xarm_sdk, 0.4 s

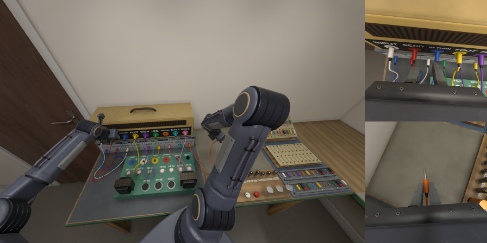R 276 -561 173, -8 -51 -85, -99 16 0, 13. L 667 -57 209, 43 -30 -85, -57 -82 0, 28. Base. Head -40 41. Camera 38 -56 760, 58 -48 -66, -64 -77 0
right.set_servo_cartesian([276.1, -560.5, 172.9, -179.8, -31.3, -99.6])
right.set_gripper_position(97)
left.set_servo_cartesian([667.3, -57.4, 209.5, -180.0, -31.9, -34.6])
left.set_gripper_position(213)
base.move(0.0, 0.0, 0.0)
head.move(-40.0, 41.0)

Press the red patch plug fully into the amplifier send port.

right.set_servo_cartesian([334.4, -484.8, 203.6, -179.8, -31.5, -85.7])
right.set_gripper_position(0)
left.set_servo_cartesian([698.5, -37.8, 182.8, -179.9, -31.9, -34.6])
base.move(0.2, -0.1, 0.0)
